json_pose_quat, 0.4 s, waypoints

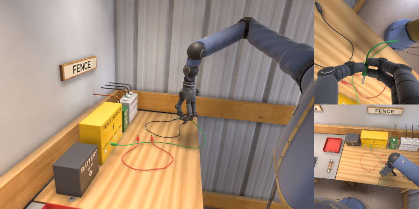R 594 -288 144, 1 9 -100, -81 58 4, 2, tips 0 -15 158, 15 9 159, -15 10 160. Base. Camera 307 709 595, 39 -86 -34, -90 -43 5
{"arm": {"position": [0.594, -0.288, 0.144], "rotation": [0.025, -0.456, 0.889, 0.036], "gripper": 0.002, "thumb": [0.000, -0.015, 0.158], "index": [0.015, 0.009, 0.159], "middle": [-0.015, 0.010, 0.160]}, "base": [0.000, 0.000, 0.000]}

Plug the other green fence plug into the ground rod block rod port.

{"arm": {"position": [0.675, -0.333, 0.131], "rotation": [0.026, -0.358, 0.933, 0.028], "gripper": 0.000, "thumb": [0.000, 0.008, 0.142], "index": [0.015, -0.007, 0.148], "middle": [-0.015, -0.011, 0.147]}, "base": [0.000, 0.000, 0.001]}
